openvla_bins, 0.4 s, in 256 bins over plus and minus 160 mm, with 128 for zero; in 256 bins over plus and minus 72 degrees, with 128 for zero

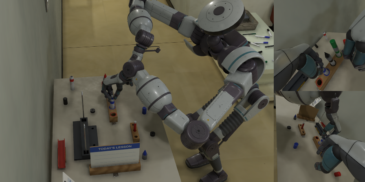R -23 -60 2091, -4 79 62, -63 46 -63, 32, tips 21 32 153, 33 84 154, 9 85 154. L -133 27 1988, -4 78 62, 96 20 -18, 5, tips 22 -44 153, 34 -68 155, 9 -70 154. Base. Camera 1384, 4 -78 -62

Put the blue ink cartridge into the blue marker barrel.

128 128 128 128 128 128 69 128 128 128 128 128 128 128 128 128 126 123 125 128 128 128 48 128 135 128 129 117 128 128 119 128 128 128 128
